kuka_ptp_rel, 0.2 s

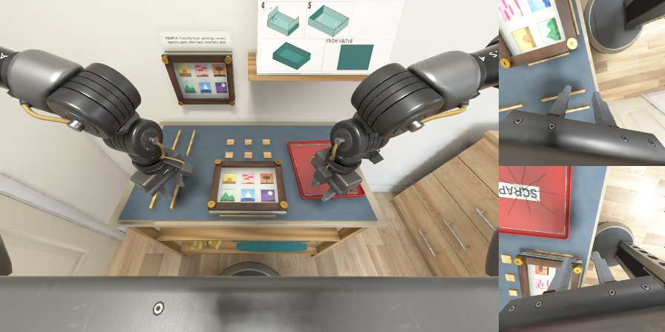R joints 117 30 -111 142 -68 9 87, 362 -206 172, 0 0 -100, -92 -38 0, 40. L joints 119 32 -114 143 -66 9 -101, 362 218 172, 0 0 -100, -88 47 0, 40. Torso joints 707. Base. Head 0 53. Camera 125 0 595, 61 0 -79, 0 -100 0

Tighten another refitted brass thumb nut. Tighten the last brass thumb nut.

END
